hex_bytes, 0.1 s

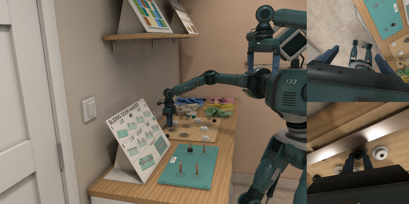R 82 545 1660, -1 100 -1, 47 1 88, 25. L 411 136 1010, 0 100 0, -40 0 92, 110. Base. Camera 570, -1 23 97, 100 5 0

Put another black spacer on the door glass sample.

800803799800800800DB2800800800800800800000800800800
